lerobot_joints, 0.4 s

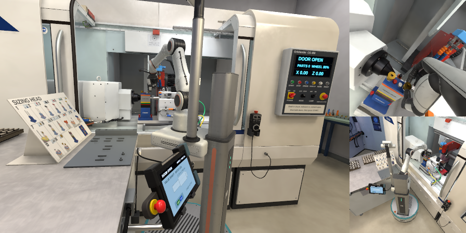R joints 31 18 88 -29 42 19, 647 -382 1164, 5 -2 -100, 65 -76 5, 9, tips 21 43 155, 27 85 158, 9 63 98, -14 59 87, -30 58 79. Torso joints 581. Base. Camera -393 911 1273, 49 -85 -20, -86 -51 4
{"j1.pos": 31.5, "j2.pos": 18.0, "j3.pos": 88.3, "j4.pos": -28.8, "j5.pos": 42.2, "j6.pos": 18.6, "grip.pos": 7, "thumb_x.pos": 21.0, "thumb_y.pos": 43.3, "thumb_z.pos": 155.5, "index_x.pos": 26.6, "index_y.pos": 85.3, "index_z.pos": 157.9, "middle_x.pos": 9.2, "middle_y.pos": 62.7, "middle_z.pos": 98.5, "ring_x.pos": -13.9, "ring_y.pos": 58.9, "ring_z.pos": 87.4, "little_x.pos": -30.4, "little_y.pos": 57.8, "little_z.pos": 79.2, "t1.pos": 580.6, "forward.pos": 0.0, "left.pos": 0.0, "turn_left.pos": 0.0}

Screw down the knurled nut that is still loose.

{"j1.pos": 31.4, "j2.pos": 18.0, "j3.pos": 88.2, "j4.pos": -29.0, "j5.pos": 42.3, "j6.pos": 18.7, "grip.pos": 12, "thumb_x.pos": 23.5, "thumb_y.pos": 39.0, "thumb_z.pos": 155.4, "index_x.pos": 25.3, "index_y.pos": 89.3, "index_z.pos": 157.9, "middle_x.pos": 9.2, "middle_y.pos": 62.7, "middle_z.pos": 97.7, "ring_x.pos": -14.0, "ring_y.pos": 58.9, "ring_z.pos": 87.5, "little_x.pos": -29.5, "little_y.pos": 58.0, "little_z.pos": 78.4, "t1.pos": 580.6, "forward.pos": 0.0, "left.pos": 0.0, "turn_left.pos": 0.0}
